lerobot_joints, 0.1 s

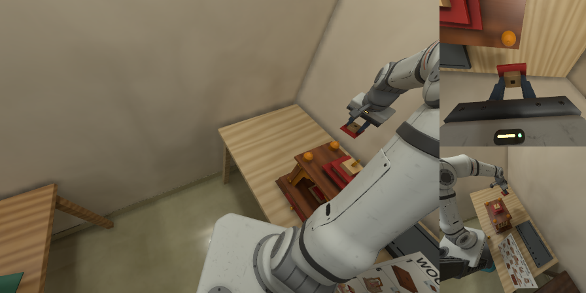R joints 21 17 107 -7 42 26, 555 -207 346, 19 -17 -97, 66 75 0, 33. Torso joints 537. Base. Camera -5 169 819, 57 15 -81, 26 -97 0
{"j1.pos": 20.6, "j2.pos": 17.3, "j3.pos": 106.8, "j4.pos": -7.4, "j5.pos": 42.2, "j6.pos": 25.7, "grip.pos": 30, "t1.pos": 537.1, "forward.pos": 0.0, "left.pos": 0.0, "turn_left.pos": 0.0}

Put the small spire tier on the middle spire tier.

{"j1.pos": 21.4, "j2.pos": 9.2, "j3.pos": 111.9, "j4.pos": -7.7, "j5.pos": 46.1, "j6.pos": 27.8, "grip.pos": 0, "t1.pos": 537.1, "forward.pos": 0.1, "left.pos": 0.0, "turn_left.pos": 0.0}
